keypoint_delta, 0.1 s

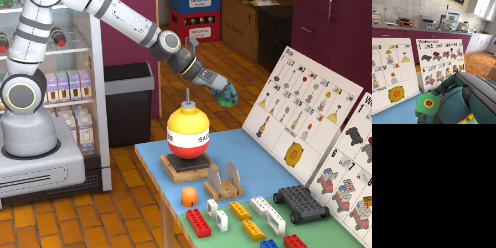R 97 562 1460, 34 83 43, 78 1 -63, 23, tips 13 15 104, 12 62 105, 6 38 53. Base. Camera 805, -1 40 92, 100 1 0

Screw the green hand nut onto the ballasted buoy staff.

R448461533539499474507499485t501517496i503483496m500500500 B500500500
